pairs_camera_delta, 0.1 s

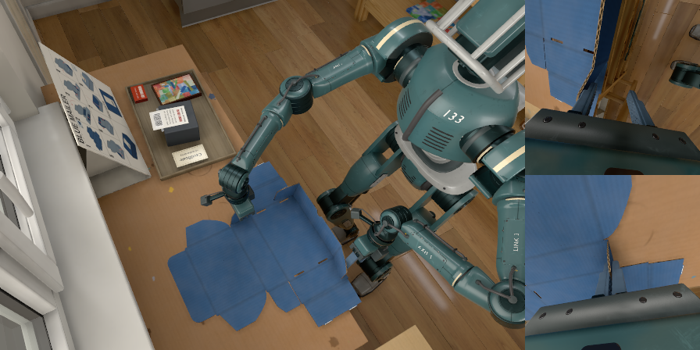R -64 112 1234, 4 49 87, -48 -75 45, 2. L 260 244 1190, -35 64 68, 79 -19 58, 54. Base. Camera 1156, 6 -53 -85

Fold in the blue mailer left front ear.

R: position x=+0 y=+1 z=+4 rotation rx=+0.3 ry=-0.2 rz=+0.0 grip=-2 | L: position x=-31 y=-16 z=-1 rotation rx=+0.2 ry=+0.0 rz=+0.1 grip=+1
